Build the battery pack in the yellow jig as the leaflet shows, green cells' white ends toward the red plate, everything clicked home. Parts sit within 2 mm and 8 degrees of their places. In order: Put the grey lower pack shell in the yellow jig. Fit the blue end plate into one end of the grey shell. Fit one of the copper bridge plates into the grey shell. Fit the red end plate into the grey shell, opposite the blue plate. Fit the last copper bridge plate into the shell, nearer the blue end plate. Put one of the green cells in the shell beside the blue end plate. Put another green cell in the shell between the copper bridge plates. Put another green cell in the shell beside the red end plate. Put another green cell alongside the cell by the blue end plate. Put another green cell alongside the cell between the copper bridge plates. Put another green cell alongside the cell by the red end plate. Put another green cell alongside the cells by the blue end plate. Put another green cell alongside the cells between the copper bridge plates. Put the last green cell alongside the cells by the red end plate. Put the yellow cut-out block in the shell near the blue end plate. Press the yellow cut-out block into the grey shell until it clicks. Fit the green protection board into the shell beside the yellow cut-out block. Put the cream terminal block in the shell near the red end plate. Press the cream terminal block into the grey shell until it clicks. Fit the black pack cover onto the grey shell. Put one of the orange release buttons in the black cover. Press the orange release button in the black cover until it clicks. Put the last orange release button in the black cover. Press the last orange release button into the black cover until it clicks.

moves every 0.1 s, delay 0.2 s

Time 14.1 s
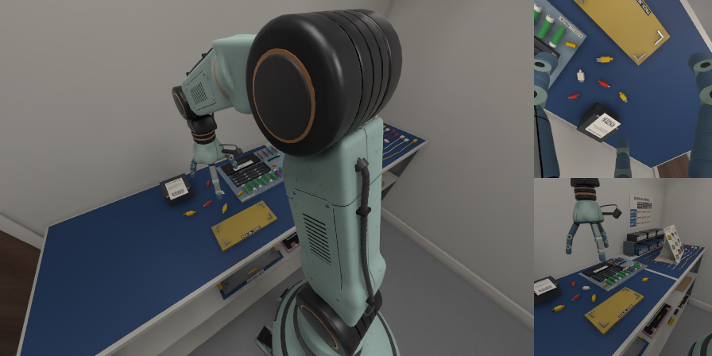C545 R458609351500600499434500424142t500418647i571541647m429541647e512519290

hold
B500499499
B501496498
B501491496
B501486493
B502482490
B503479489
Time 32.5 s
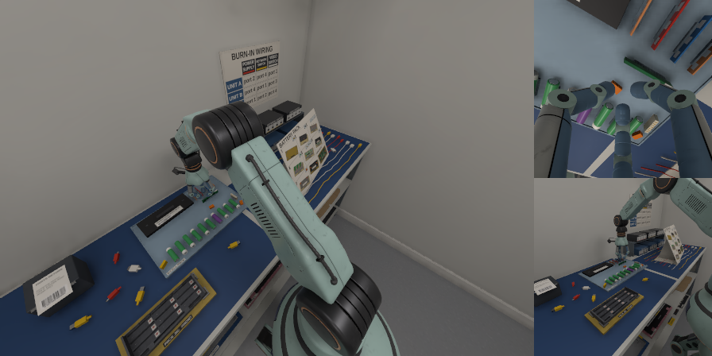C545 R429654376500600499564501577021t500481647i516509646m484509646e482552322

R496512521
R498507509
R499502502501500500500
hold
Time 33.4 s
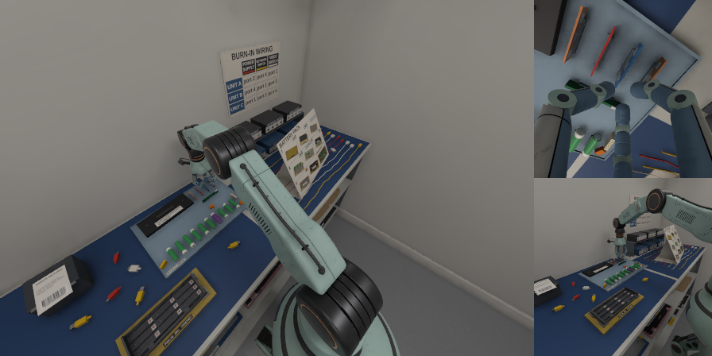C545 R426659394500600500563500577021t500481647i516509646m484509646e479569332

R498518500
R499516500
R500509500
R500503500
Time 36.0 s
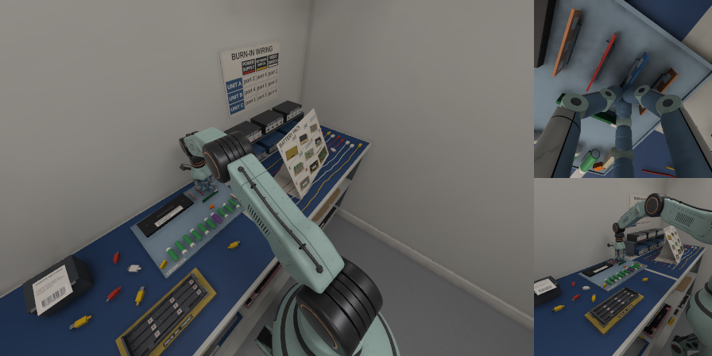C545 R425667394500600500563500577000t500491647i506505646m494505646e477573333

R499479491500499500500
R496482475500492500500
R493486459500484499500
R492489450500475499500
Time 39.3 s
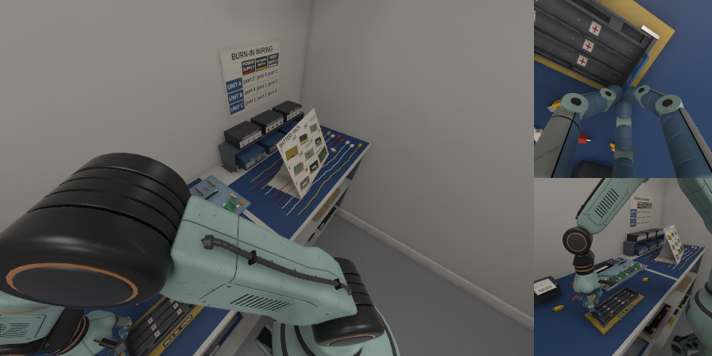C545 R406659253503600498434501425000t500491647i506505646m494505646e469540266

R501506500503499498500
R500507499503500498500
R499506499501500499500
R499505499
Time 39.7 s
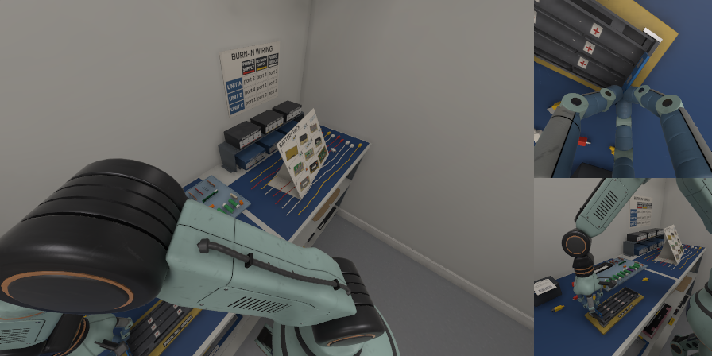C545 R406661253505600501434504425000t500491647i506505646m494505646e468541266

hold
R499501501
hold
R500500500502500503500
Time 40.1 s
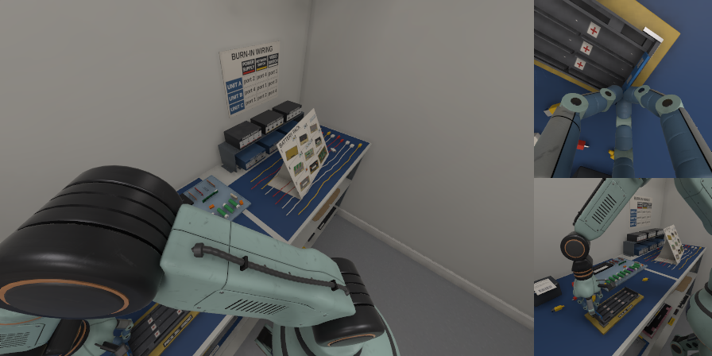C545 R406663253505600502435505425000t500491647i506505646m494505646e466543265

R501500499504500505500t500507496i493495495m507495495
R501500499503500503500t500502499i497498499m502498499
Rt500499500i501501500m499501500
Rt500497500i503502500m497502500
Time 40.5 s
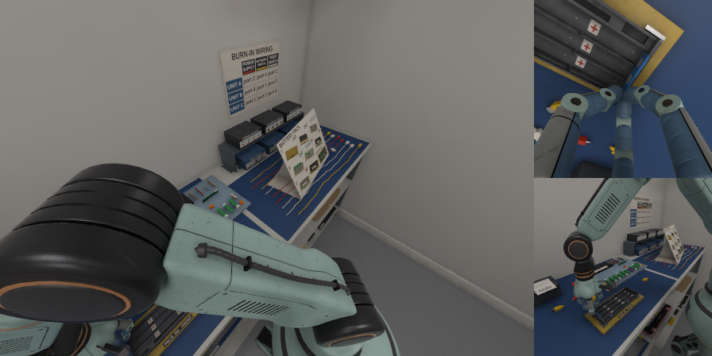C545 R406663253501600505434504425001t500491647i506505646m494505646e467542264

R500501499t500496500i505503500m496502500
Rt500492499i508504500m493503500
Rt500494499i509504500m494503500
Ri508503501
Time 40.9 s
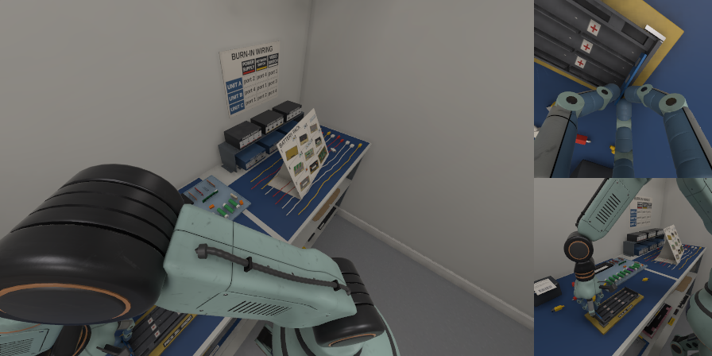C545 R406663253501600505434505425008t500486647i509506646m490507646e467542264

Rm497501500
Ri501500500
Ri499499500
Rt500501500
hold
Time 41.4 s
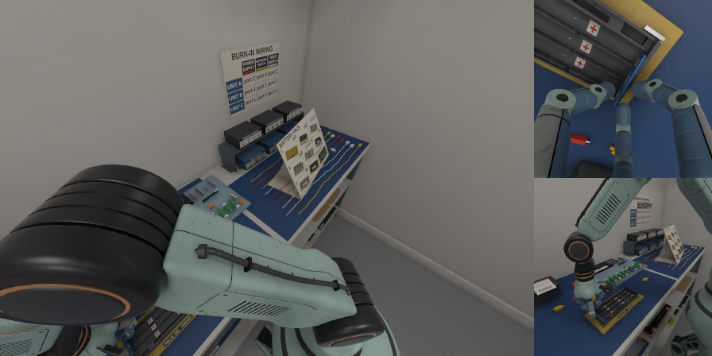C545 R406663253501600505434505425021t500481646i517509646m484509646e467542264

hold
R500495501500496500500
R500491501499490499500t500495500i504503500m496502500
R500491501498480498500
R500493501497471497500
R500494502496465497500
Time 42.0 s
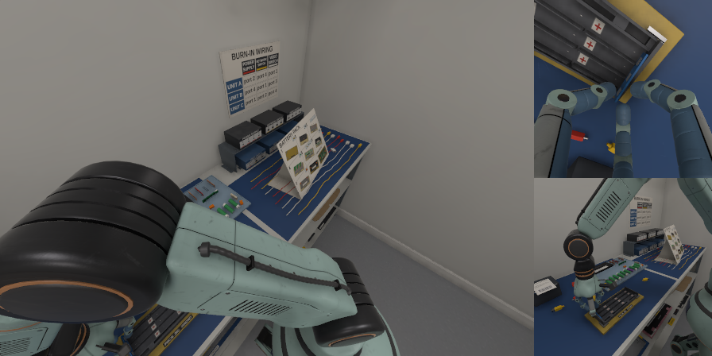C545 R406661253501600505440504420022t500481646i517509646m484510646e468541264

R500496502495462497500
R500497502495461498500
R500498502495461498500
R500498502494461499500
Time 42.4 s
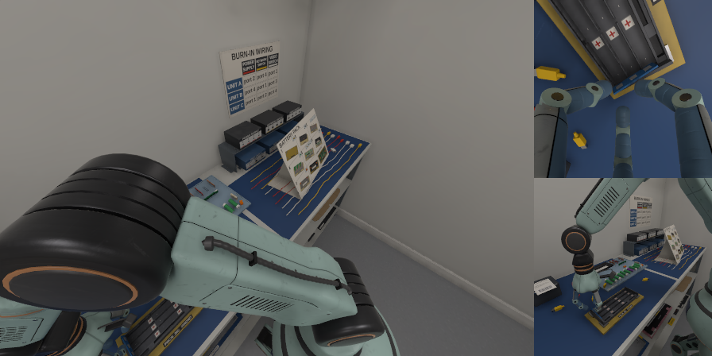C545 R406658254504600500487501401029t500477646i520512646m481511646e469540266

R500499502494461499500
R500499502494463500500
R499501501494467500500
R500503501495475500500
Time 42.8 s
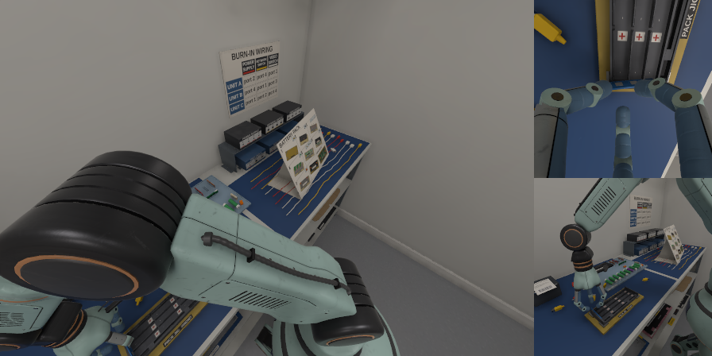C545 R406657254508600495544492411029t500477646i520512646m481511646e468541268

R500505501497485500500
R500507500499493500500
R500509500
R501508500
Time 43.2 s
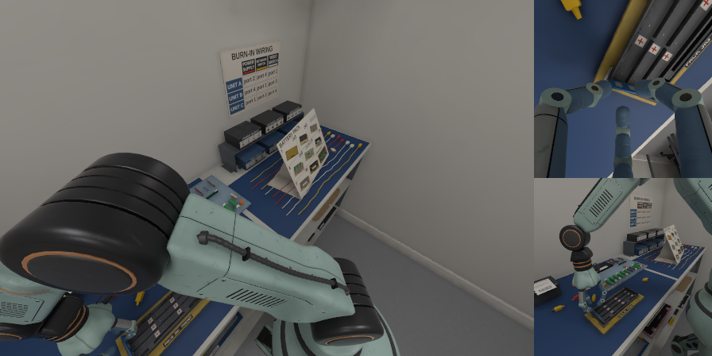C545 R406658255511599491574486434029t500477646i520512646m481511646e467543269

R502505499
R502502498
R503500497
R504500497
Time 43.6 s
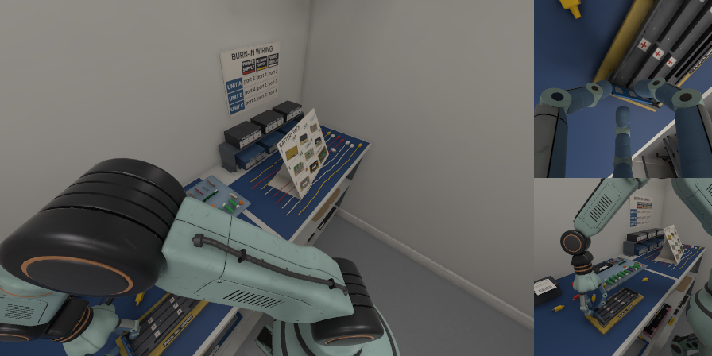C545 R407662254511599491575486436029t500477646i520512646m481511646e465544269

R504500497
hold
hold
R499500500
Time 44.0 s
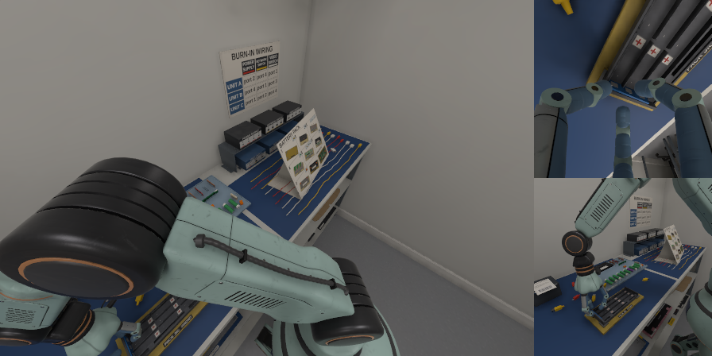C545 R408662253511599491575486436029t500477646i520512646m481511646e466543268

R498498501
R498490501
R499484501
R500488500
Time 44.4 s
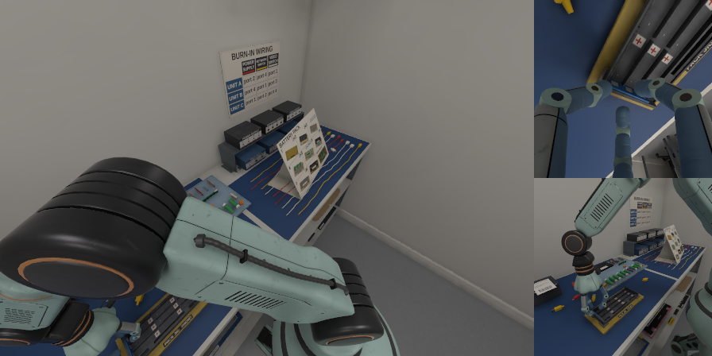C545 R408661253511599491575486436029t500477646i520512646m481511646e466543268

hold
hold
hold
R502497507500501500500t500501500i498499500m501499500
R503495517500504500500t500504499i494496498m506497498
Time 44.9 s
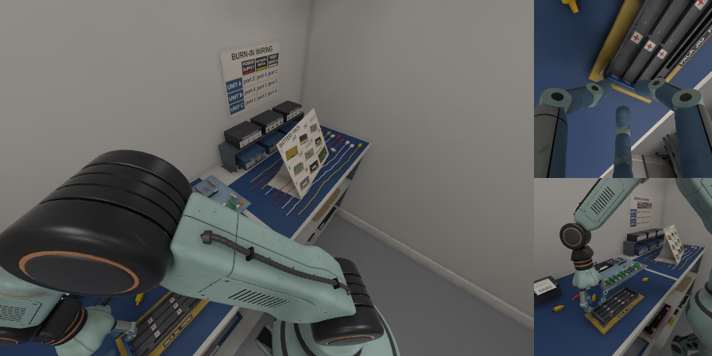C545 R408657253511599491575486436029t500477646i520512646m481511646e468541269

R505494531501512500500t500501500i499499500m501499500
R507495542503522499500t500503499i496497498m505497498
R508497543504530498500t500500501i500500501m500500501
R507498540504535497500t500503499i496498498m504498498
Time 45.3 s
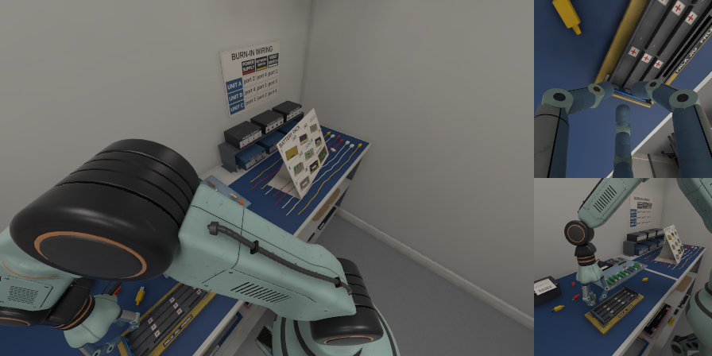C545 R409655261510599491569487429023t500480646i517510646m484509645e470539272

R507498538504537497500t500500501i501501501m499501501
R507499536505537498500t500502499i498499499m502499499
R506500536505537498500t500498501i503502502m497502502
R506499536504536498500t500502499i498499499m502499499
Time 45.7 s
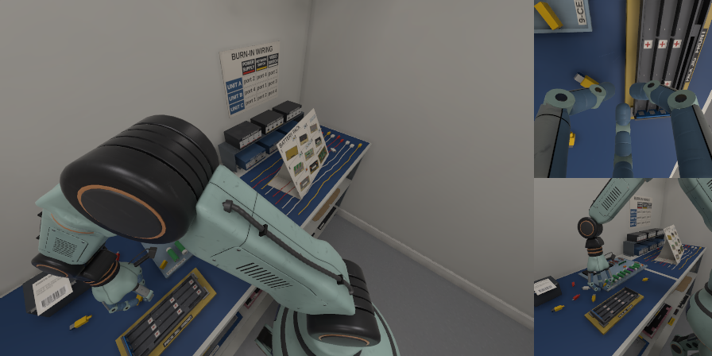C545 R412654279509599491526489404019t500481646i515509645m486508645e473537280

R506499536504536498500t500505498i494496497m506496497
R506500535504536498500t500499501i501500501m499500501
R506500536504537498500t500501500i499499500m501499500
R506500536504537499500t500497501i504503502m496503502
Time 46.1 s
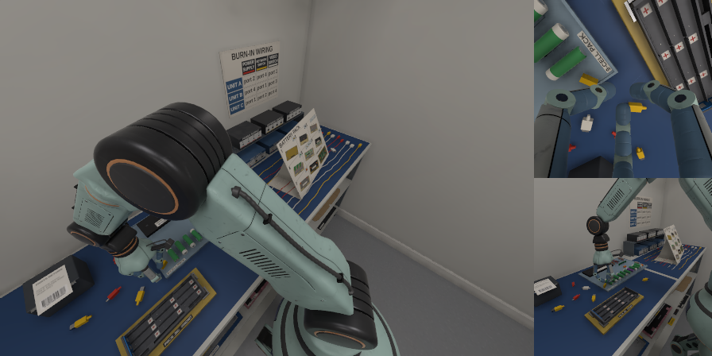C545 R414654295508599493470496405016t500483645i513508645m487508644e475537286

R507500536504537499500
R507500536503536499500t500498501
R506500536503536499500
R506500536503537499500m499500501
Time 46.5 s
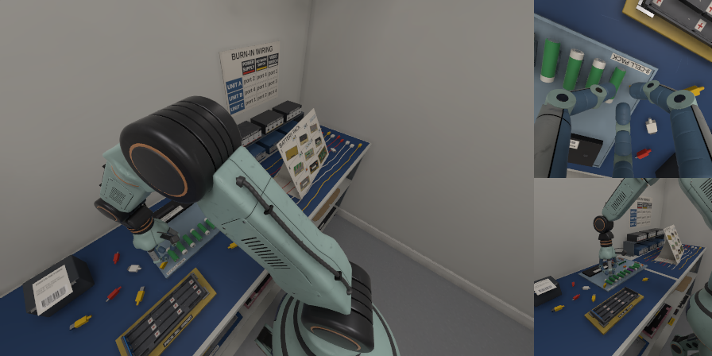C545 R417654310506600495424501436019t500482646i515509646m485509646e477538292

R507500535503537499500
R507500536503537499500
R506500536503537499500
R506500536503536499500
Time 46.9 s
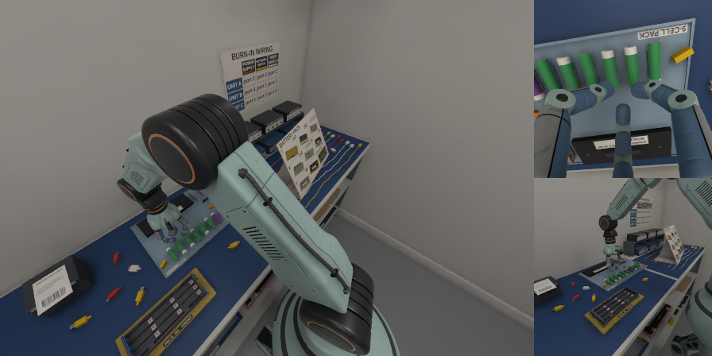C545 R419654326505600495401504486022t500481647i516510646m484510647e478539299

R506500536503536499500
R506500535502537500500
R507501535502537500500
R507501536503536500500
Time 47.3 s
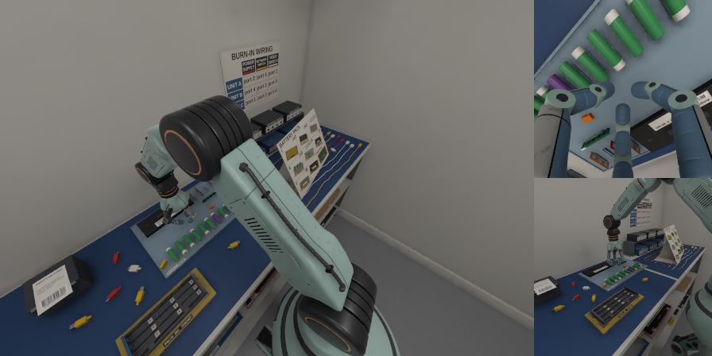C545 R422653342505600497409506542022t500481647i516510646m483509647e479542306

R506500536503537500500
R506501536502537500500
R506501536502537500500
R507502536502537500500
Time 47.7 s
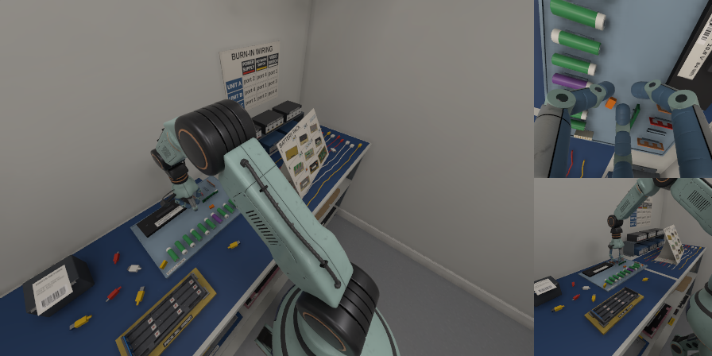C545 R424654358503600498446504584022t500481647i516510646m483509647e480547313

R507502535502536501500
R507502535502537501500
R506503536502537501500
R506504537501536501500
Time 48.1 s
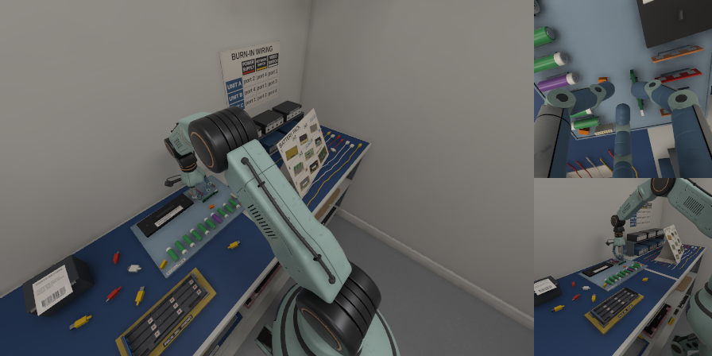C545 R427654374502600498499502600022t500481647i516510646m483509647e480553321

R508506542501532501500
R508509543501526500500
R506511532501516500500
R503511519501507500500
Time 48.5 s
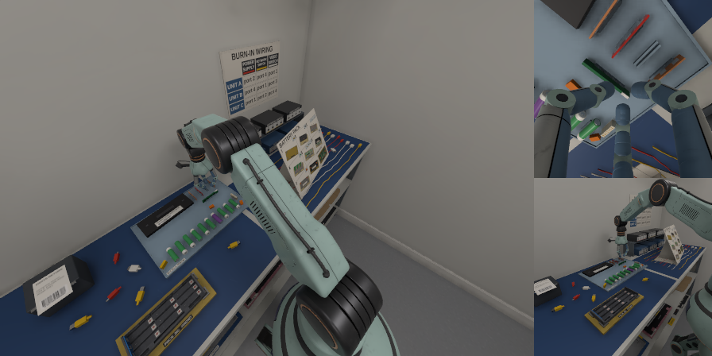C545 R430656391500600499551501586022t500481647i516510646m483509647e481563330

R501506508
hold
hold
hold
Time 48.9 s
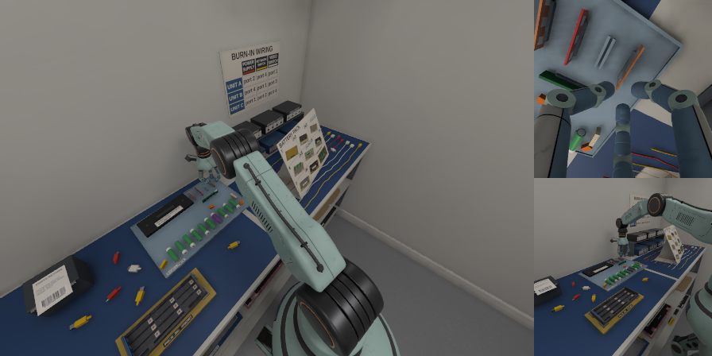C545 R431660401501600499564500577022t500481647i516510646m483509647e481572336

R500507499
R499514499
R499517499501499501500
R500515500
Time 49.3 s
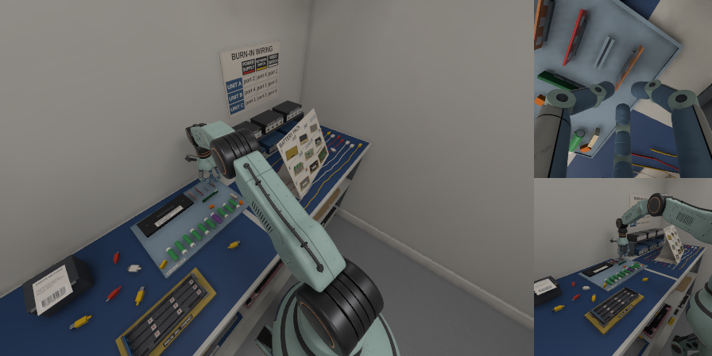C545 R431661401500600500564500577022t500481647i516510646m483509647e481572336

R500509500500500500500
R500503500
hold
Rt500505500i497498500m505497500
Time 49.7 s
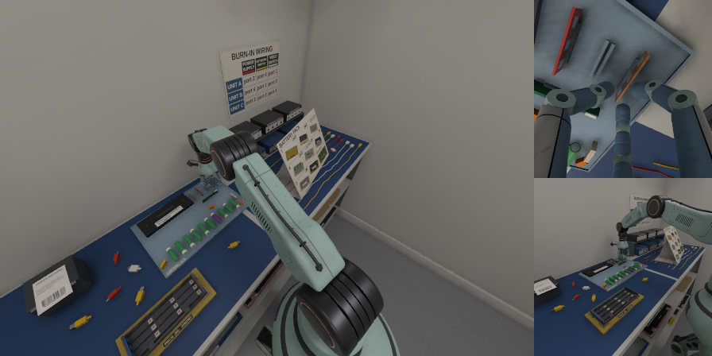C545 R431667401500600500563500578022t500481647i516510646m483509647e480575336

hold
R500501500t500505500i496498500m505497500
Rt500505500i496498500m505497499
Rt500505500i496498500m505497499
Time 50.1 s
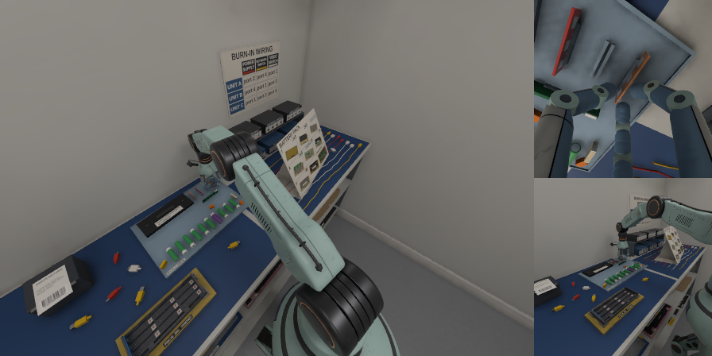C545 R431667401500600500563500578016t500484647i514509646m487508647e480575336

Rt500505500i496497500m505497500
Rt500501500i496497500m501500500
Ri496497500m499500500
Ri495497500
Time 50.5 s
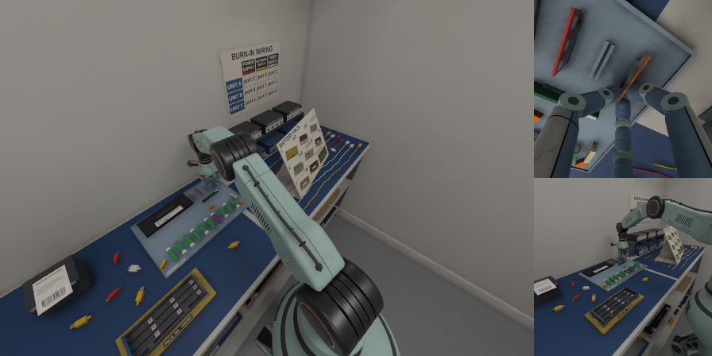C545 R431667401500600500563500578006t500489647i510506647m491505647e480575336

R500500500t500500499i495497499
Rt500505498i496497497m505497498
Rt500508496i493495494m509495495
Rt500511495i490493493m512493493
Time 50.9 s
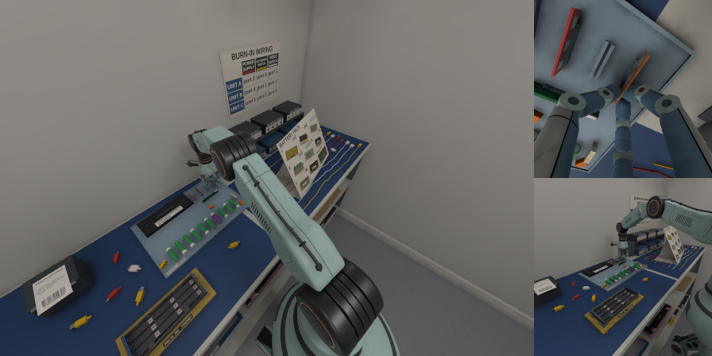C545 R431667401500600500563500578004t500488647i506505647m491505647e480575336

hold
Rt500509496
Ri491494494
hold
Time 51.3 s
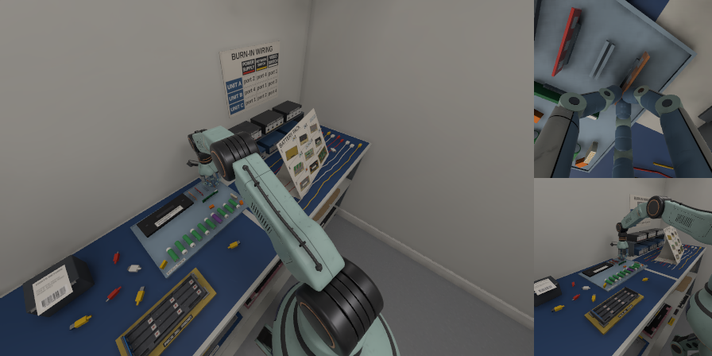C545 R431667401500600500563500578000t500491646i506504646m493504646e480575336

hold
R500492500
R500484500
R500479497
R500477490500497500500
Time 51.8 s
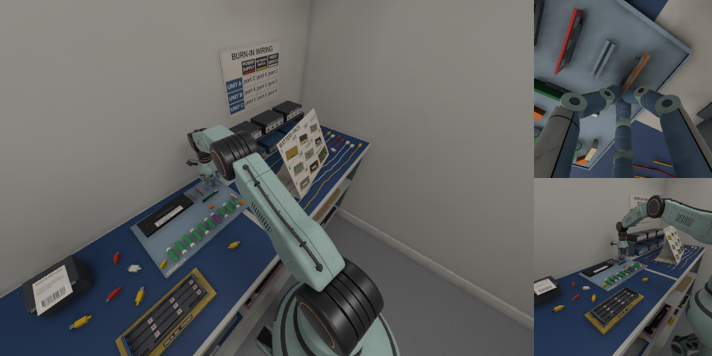C545 R431665401500600500563500578000t500491647i506504646m493505646e481574336

R499480473500488500500
R497485458500479499500
R497490451500470499500
R498494452499464499500
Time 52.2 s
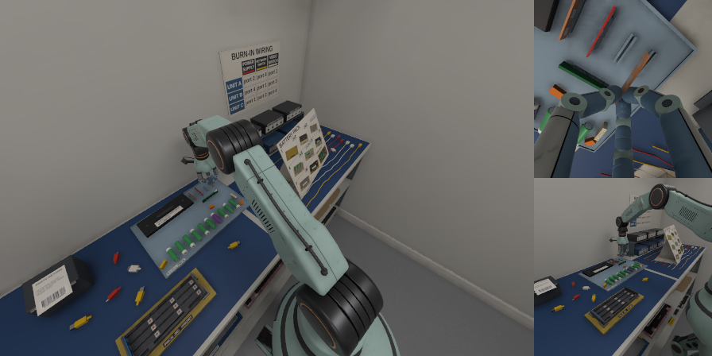C545 R431656392500600501553500585000t500491647i506504646m493505646e482564331

R498496453499462499500
R498497453499461499500
R498497452499461499500
R498498452499461499500
